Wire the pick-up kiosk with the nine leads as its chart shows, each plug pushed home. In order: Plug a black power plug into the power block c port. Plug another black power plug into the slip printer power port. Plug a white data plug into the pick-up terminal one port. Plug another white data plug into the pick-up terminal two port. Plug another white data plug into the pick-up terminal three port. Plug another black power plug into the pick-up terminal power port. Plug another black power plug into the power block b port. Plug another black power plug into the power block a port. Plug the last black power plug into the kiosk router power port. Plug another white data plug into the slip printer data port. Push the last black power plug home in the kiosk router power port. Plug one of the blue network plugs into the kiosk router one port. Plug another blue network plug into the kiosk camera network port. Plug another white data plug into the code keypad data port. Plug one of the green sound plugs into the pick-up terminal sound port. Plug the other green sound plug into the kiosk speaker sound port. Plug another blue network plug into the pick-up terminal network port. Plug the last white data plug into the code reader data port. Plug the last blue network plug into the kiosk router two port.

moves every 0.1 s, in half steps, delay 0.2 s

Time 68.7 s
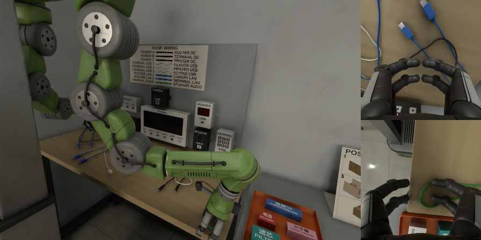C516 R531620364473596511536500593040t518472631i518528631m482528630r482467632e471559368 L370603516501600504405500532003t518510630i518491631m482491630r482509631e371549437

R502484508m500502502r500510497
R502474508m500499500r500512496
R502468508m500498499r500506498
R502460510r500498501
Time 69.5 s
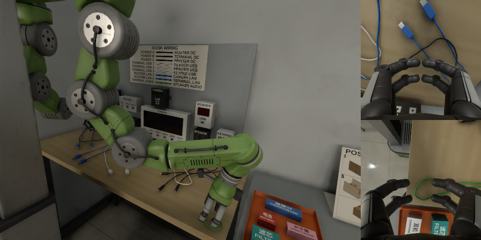C516 R532608368473596511536500593040t518472631i518528631m482528631r482473630e472555368 L370603516501600504405500532003t518510630i518491631m482491630r482509631e371549437

hold
hold
hold
L511498495500504500500t500503500i500497500m500497500r500503500
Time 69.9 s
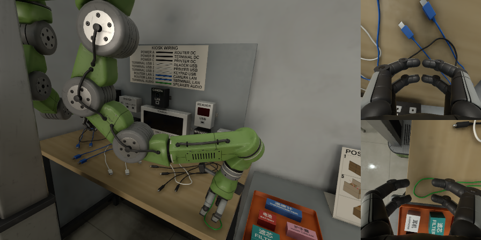C516 R532607369473596511536500593040t518472631i518528631m482528631r482472630e473552368 L370603516501600504405500532003t518510630i518491631m482491630r482509631e371549437

L525500492500510500500t500508500i500491500m500492500r500509500
L549500491500520500500t500511501i500489500m500489500r500511500
L573502487500532500500t500508500i500491500r500509500
L595502484500546500500
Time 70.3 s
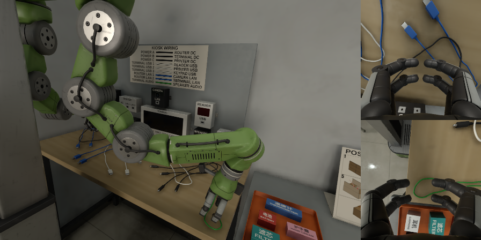C516 R532607369473596511536500593040t518472631i518528631m482528631r482472630e473552368 L375603515501600504408500539016t518517631i518484630m482484630r482516631e373549436

L607502484500558498500
L611502485500568498500
L612504487500574498500
R498498498 L611504483500580498500
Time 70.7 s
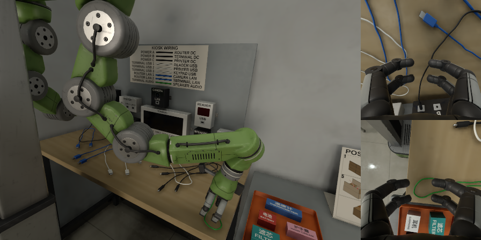C516 R532607369473596511536500593040t518472631i518528631m482528631r482472630e473552368 L397604512502600503431499572025t518521630i518479631m482479631r482521631e377549436

L607502474500582498500
L596502453502584498500
L581504432499586496500
L560504412499588496500
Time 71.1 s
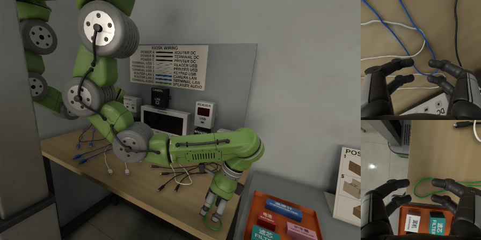C516 R532607369473596511536500593040t518472631i518528631m482528631r482472630e473552368 L420605506503600501483500599025t518521630i518479631m482479631r482521631e382548437

L545502400500586498500
L535502392500584498500
L533502392498580498500
L533504392498576498500
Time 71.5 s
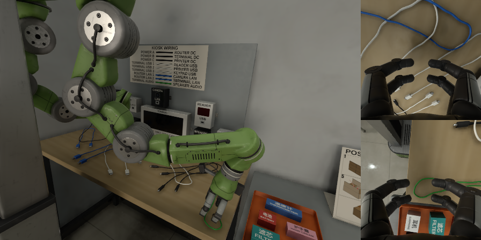C516 R532607368473596511536500593040t518472631i518528631m482528631r482472630e473552368 L431606486504600499545499590025t518521630i518479631m482479631r482521631e380548427

L534504390498570498500
L533504386498562498500
L532502388498552500500
L526504400498538500500
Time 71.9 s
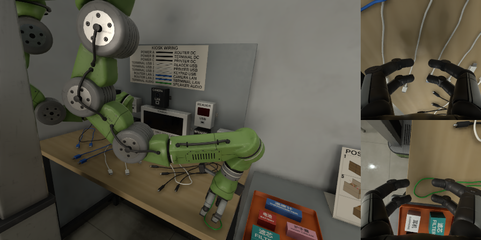C516 R532607369473596511536500593040t518472631i518528631m482528631r482472630e473552368 L438606463503600496583500556025t518521630i518479631m482479631r482521631e375548419

L520508415498524498500
L517516429
L513522442
L508526463
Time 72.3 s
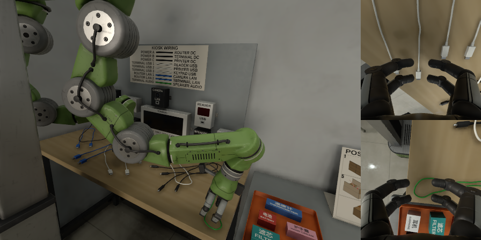C516 R532607368473596511536500593040t518472631i518528631m482528631r482472630e473552368 L444609442501600496593500538025t518521630i518479631m482479631r482521631e371548417

L501526485
L497516497
L498504500
L498500500
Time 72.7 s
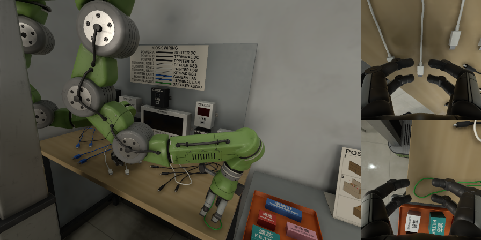C516 R532607369473596511536500593040t518472631i518528631m482528631r482472630e473552368 L444613439502600495592500538025t518521630i518479631m482479631r482521631e371550416

hold
L498502500e500514500
L498512498e500516500
L498522498e500512500
L498530498500502500500e500508500
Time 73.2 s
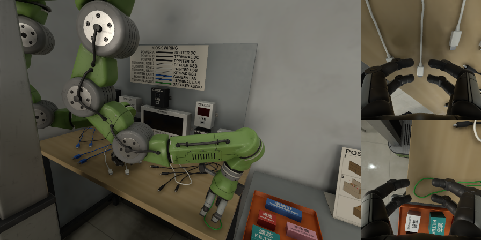C516 R532607368473596511536500593040t518472631i518528631m482528631r482472630e473552368 L444614439502600495592500539025t518521630i518479631m482479631r482521631e370552416

L498534500e500508500
L498530500
L498524500
L498514500
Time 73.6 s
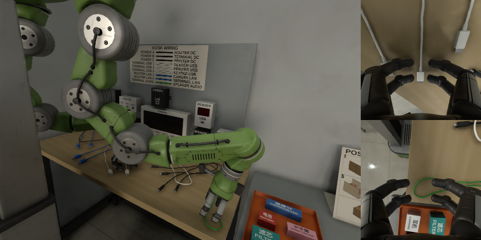C516 R532607369473596511536499593040t518472631i518528631m482528631r482472630e473552368 L444620439502600495593500538025t518521630i518479631m482479631r482521631e371554416

hold
hold
Lt501498501i500501501m500503500r500497500
L496504499t500495501i500504501m500505500r500495500
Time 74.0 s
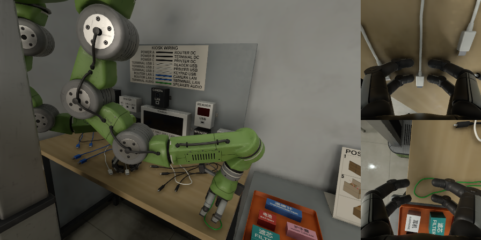C516 R532607368473596511536499593040t518472631i518528631m482528631r482472630e473552368 L444622439502600496593500538024t518520630i518480629m482479631r482521631e371554416

Lr500495500
Lt500497501i500504501m500505500r500495500
Lt500498501i500504501m500505500r500495500
Li500504501m500505500r500495500
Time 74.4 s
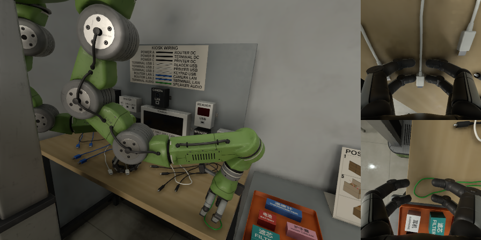C516 R532607368473596511536499593040t518472631i518528631m482528631r482472630e473552368 L444622439502600496593500538016t518515630i518483630m482484631r482515631e371554416

Lt500498501i500504501m500500499r500500499
Lt500497500i500504500m500499499
Li500504500
Lt500497501i500504501
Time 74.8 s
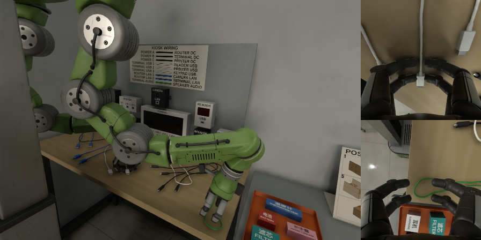C516 R532607368473596511536499593040t518472631i518528631m482528631r482472630e473552368 L444622439502600496593500538009t518513630i518487630m482484631r482515631e371554416

Lt500497501i500504501
Li500504501
Lt500497501i500504501
Li500504501
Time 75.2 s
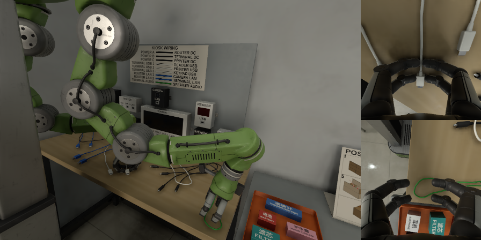C516 R532607368473596511536499593040t518472631i518528631m482528631r482472630e473552368 L444622439502600496593500538002t518509630i518492630m482484631r482516630e371554416

Lt500497500i500505500
Lt500497500i500505500
Lt500501500i500501500
Lt500493495i500512492m500513493r500488494
Lt500485489i500523482m500524484r500477485
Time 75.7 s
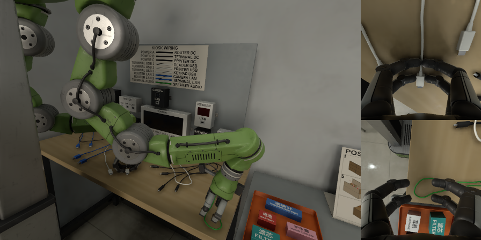C516 R532607368473596511536499593040t518472631i518528631m482528631r482472630e473552368 L444622439502600496593500538000t518508631i518493631m482484631r482516630e371554416

Lt500480484i500529474m500530477r500470477
hold
Li500528476
hold
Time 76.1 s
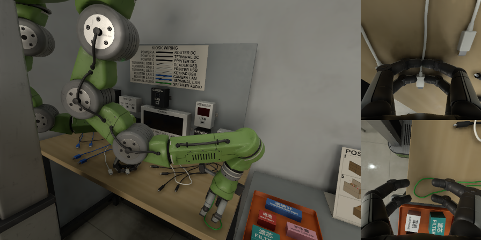C516 R532607368473596511536499593040t518472631i518528631m482528631r482472630e473552368 L444622439502600496593500538000t518508629i518495629m482486629r482514629e371554416

hold
hold
hold
hold
hold
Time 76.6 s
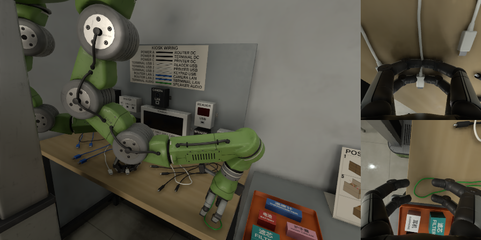C516 R532607368473596511536499593040t518472631i518528631m482528631r482472630e473552368 L444622439502600495593500538000t518507629i518496628m482486629r482514629e371554416

hold
L496492499
L496480499
L498466500
L500458500
L500458498
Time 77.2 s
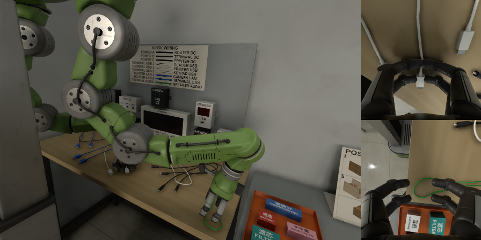C516 R532607369473596511536500593040t518472631i518528631m482528631r482472630e473552368 L444617439502600495593500538000t518507629i518496628m482486629r482514629e370553416

L498464498
L498478500
hold
hold
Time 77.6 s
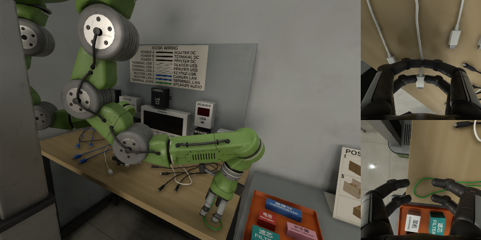C516 R532607368473596511536499593040t518472631i518528631m482528631r482472630e473552368 L444611439502600495593500538000t518507629i518496628m482486629r482514629e370551416

hold
hold
L500500510500494500500
L504498526500484500500
L509498549500466500500
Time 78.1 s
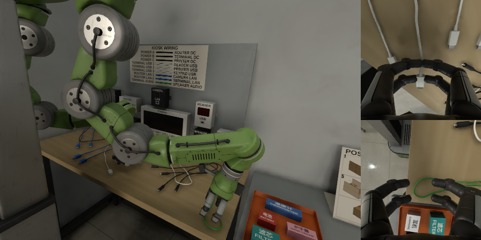C516 R532607369473596511536499593040t518472631i518528631m482528631r482472630e473552368 L444611439502600495592500538000t518507629i518496628m482486629r482514629e371551416

L512498571502446500500
L514496581502430500500
L514496581502418500500
L515496575502414500500
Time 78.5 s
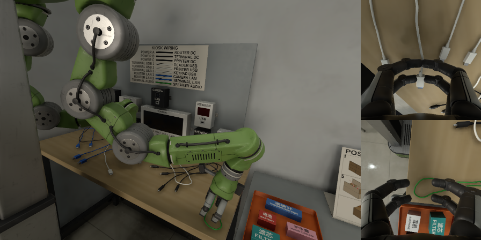C516 R532607368473596511536499593040t518472631i518528631m482528631r482472630e473552368 L447611451503600496577500564000t518507629i518496628m482486629r482514629e377552420

L514496571502414500500
L513496565500414502500
L512496563500414502500
L509496566502412500500
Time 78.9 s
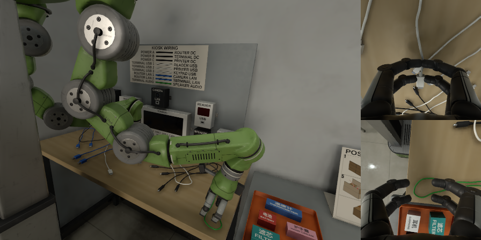C516 R532607369473596511536499593040t518472631i518528631m482528631r482472630e473552368 L450611467504600498525500597000t518507629i518496629m482486629r482514629e385553426

L505498567502412500500
L498496570502414500500
L491496576500414500500
L482494582500416500500
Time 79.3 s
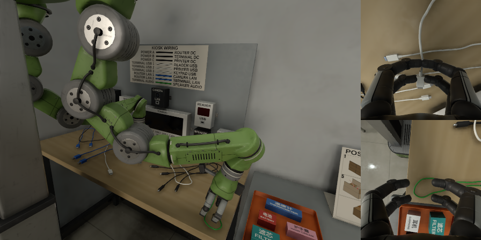C516 R532607369473596511536499593040t518472631i518528631m482528631r482472630e473552368 L453610481503600501462500593000t518507629i518496629m482486629r482514629e391553433

L477494587500422500500
L478496585502444500500
L487498577502468500500
L497498568502486500500t500482486
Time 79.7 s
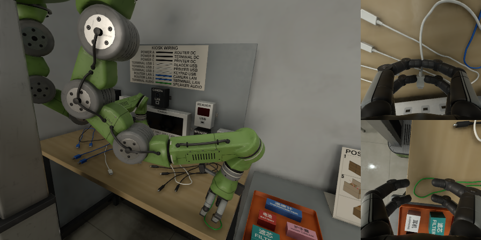C516 R532607369473596511536499593040t518472631i518528631m482528631r482472630e473552368 L449610499502600502417501556000t518507629i518496629m482486629r482514629e396552443

L508498562
L513500548
L511500532
L506498515
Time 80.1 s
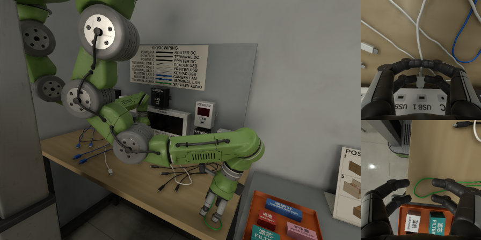C516 R532607369473596511536499593040t518472631i518528631m482528631r482472630e473552368 L450610514502600502412500548000t518506628i518496629m482486629r482514629e401547453

hold
Lt501482486
hold
hold
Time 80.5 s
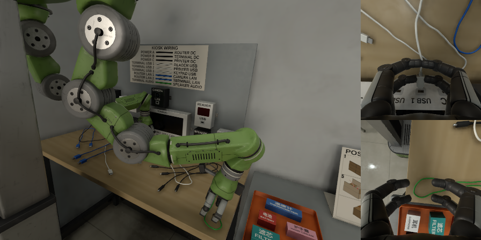C516 R532607369473596511536500593040t518472631i518528631m482528631r482472630e473552368 L451610517502600503412500548000t518506629i518496628m482486629r482514629e402546454

Li500528476m500530478
hold
hold
Lr500470477
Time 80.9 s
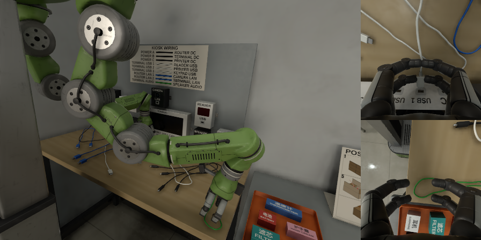C516 R532607369473596511536500593040t518472631i518528631m482528631r482472630e473552368 L451610517502600503412500548000t519506629i518496629m482486630r482514630e402546454

L498500502m500530477
L500500508
L502498508
L501498506
L501500506
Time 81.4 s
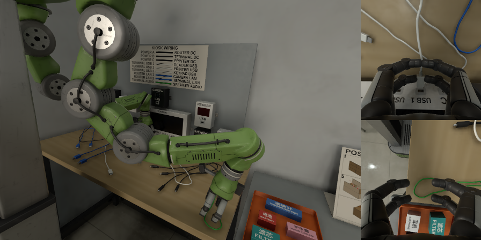C516 R532607369473596511536499593040t518472631i518528631m482528631r482472630e473552368 L452610518502600503412500548000t519506629i518496629m482486630r482514630e403546456

L502498508
L502498508502500500500
L502498508504500499500
L502498508503500497500
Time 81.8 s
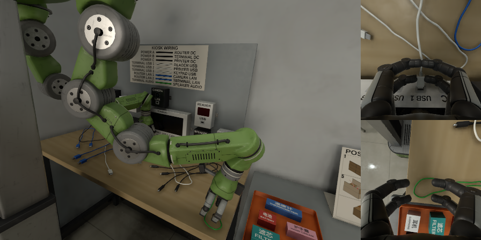C516 R532607369473596511536500593040t518472631i518528631m482528631r482472630e473552368 L452610519502600503412500548000t519506629i518496629m482486630r482514630e404545457

L504496509503500497500
L505496513503500497500
L506494515
L508494517
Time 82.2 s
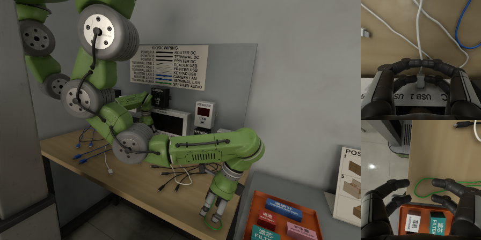C516 R532607368473596511536499593040t518472631i518528631m482528631r482472630e473552368 L453610520503600505412500548000t519506629i518496629m482486630r482514630e403545457

L508492519
hold
hold
hold
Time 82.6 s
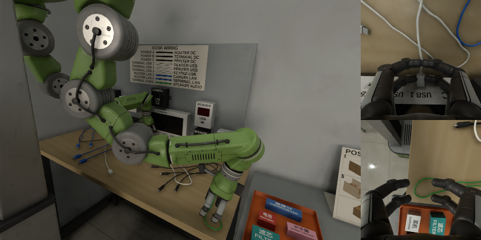C516 R532607368473596511536499593040t518472631i518528631m482528631r482472630e473552368 L454610521503600505412500548000t519506629i518496629m482486630r482514630e404544458

L505494513
hold
L506492515
L508492517
hold
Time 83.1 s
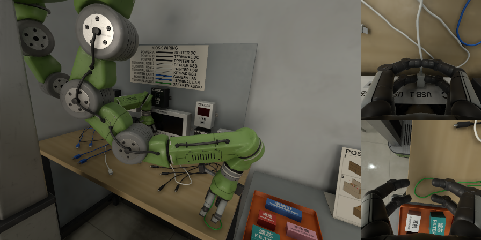C516 R532607368473596511536499593040t518472631i518528631m482528631r482472630e473552368 L454610521503600505412500548000t519506629i518496629m482486630r482514630e404544458

hold
hold
R498500517500496500500t500505500i500495500m500495500r500505500 L502496508t500484487i500525479m500527480r500472479
R495500532498488498500e493492506 L498498502t500495495i500511491m500516491r500484490e500500500
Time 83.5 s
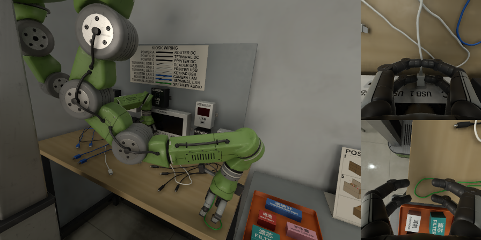C516 R532607368473596511536499593040t518472631i518528631m482528631r482472630e473552368 L454610522503600505412500548000t519506629i518495629m482486630r482514630e404544458

R491500558497476497500t500505500i500495500m500495500r500505500 L498500500t500508501i500492499m500500498r500499498
R486498581499466496500i500496500m500496500r500504500 Lt500513503i500485502m500494501r500506501
R482498601501450494500m500497500 Lt500513502i500483502m500492501r500507501
R478498610502438491500t500497500i500499500m500499500r500501500 Lm500493502
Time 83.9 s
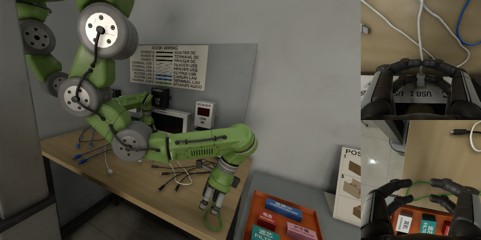C516 R531607380473596505520500598029t518478631i518523631m482523631r482478630e471552370 L454610522503600506412500548007t519513630i518490629m482485629r482515629e404545457

R472498611502428489500t500500498i500496498m500495498r500504498 Lt500502500i500495501m500497501
R465498608504422489500t500501500i500499500m500499500r500500501 L497496497i500500499r500501500
R456498604506416488500t500503499i500497499m500496499r500503499 L495486495t500499500i500501500m500501500r500499500
R449498600508412490500t500502501i500501501m500502501r500499501 L493478489
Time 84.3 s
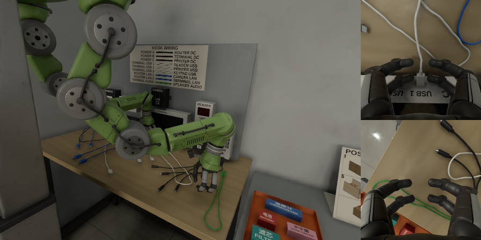C516 R526607402480598493470501596026t518477630i518520630m482519630r482481630e468552374 L454610522503600506412500548026t519521631i518479631m482479631r482521631e404544457

R442498597510410491500 L487474480
R439498594512410491500 L481474471
R437498592513410493500m500501500r500499500 L466482459
R437498594513410495500r500499500 L448488452
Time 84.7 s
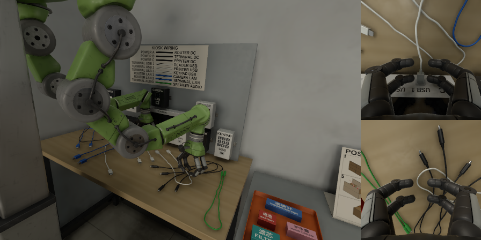C516 R515607423493599490419501558025t518479631i518520630m482521631r482480630e465553375 L452605518504600506412500548025t519520631i518479631m482480631r482520631e401546454

R438498598514412499500 L426494462498496500500
R437498603515414501500 L409496480498494502500t500498500i500503500m500503500r500497500
R437498603515420501500 L394500495498494502500t500495500i500505500m500505500r500495500
R438498604513426501500 L382500504498492502500i500505500m500505500r500495500
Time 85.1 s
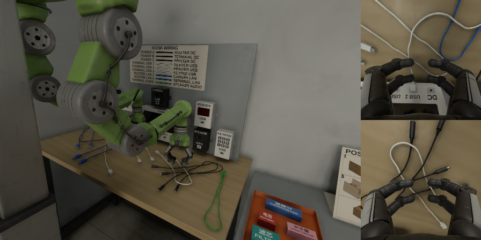C516 R502607444500600496400500498025t518479631i518520630m482521631r482479630e465554380 L437603511504600506411500546024t519520631i518480631m482480631r482519631e391551444

R436498605511432504500 L377500508498492500500t500496500i500505500m500505500r500495500
R436496605509442504500 L375498508498490502500t500497500i500505500m500505500r500495500
R443498591507460505500 L375498508497490503500t500497500i500505500m500505500r500495500
R449500575507476503500 L373498509498490502500t500497500i500505500m500504500r500496500
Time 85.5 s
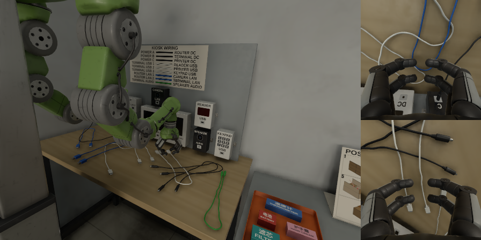C516 R489607466499600502413500451025t518479631i518520630m482521631r482479630e466552392 L413603513503600506409501541013t519514631i518486631m482486631r482513631e381553439

R457508561504488501500 L375500508498490502500t500496500
R463516552 L377498508498492502500t500499499i500504498m500504498r500497498
R479524534 L384498506498494502500t500495496i500510494m500510494r500490494
R493526514 L401498506498494502500t500500499i500502499m500502499r500498499
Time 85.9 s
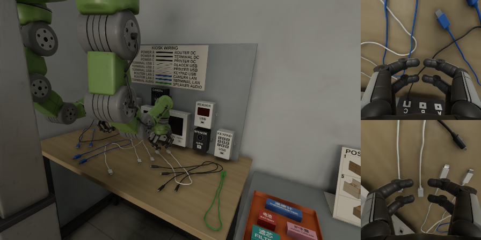C516 R479609481497600503419500441025t518479631i518520630m482521631r482479630e465550403 L386603515503600505406501535004t519511631i518491631m482490631r482509630e375553436

R500516502 L429500504t500499501i500497502m500498502r500502502
L455498502i500495503m500497502
L479498499
hold
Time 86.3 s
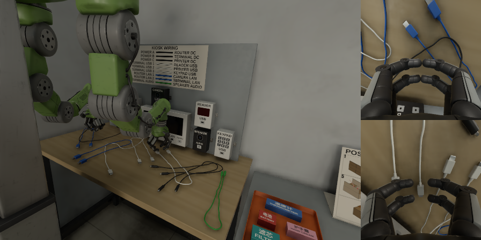C516 R478613483497600504419500441025t518479631i518520630m482521631r482479630e465551404 L371603516503600504405501533002t519510630i518492630m482492630r482508630e371553437

hold
R500500498
hold
hold
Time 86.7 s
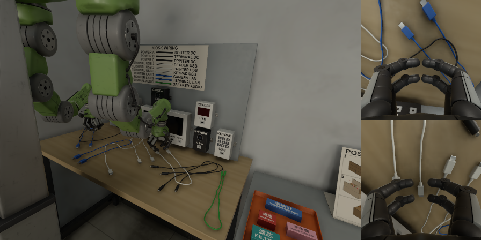C516 R478613483497600504419500441025t518479631i518520630m482521631r482479630e465551404 L370603516502600504405500533003t519509630i518491631m482491631r482509631e371553437

L502498498
hold
hold
L502498498
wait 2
R502510498
R503522497
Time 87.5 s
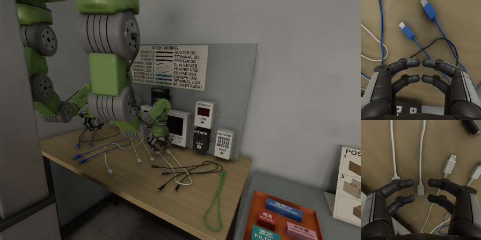C516 R478613483497600504419500441025t518479631i518520630m482521631r482479630e465551404 L370603516502600504405500533003t519509630i518491631m482491631r482509631e371553437

R503532497
R502534498
R501530496
R502522498t500503500i500497500m500497500r500503500
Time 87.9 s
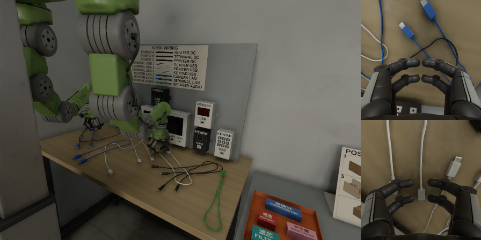C516 R479620483497600504419500441025t518479631i518520630m482521631r482479630e466552405 L370603516502600504405500533003t519509630i518491631m482491631r482509631e371553437

R500512498t500505500i500495500m500495500r500505500
hold
Rt500503500i500496500m500495500r500505500
Rt500502501i500496501m500495500r500505500
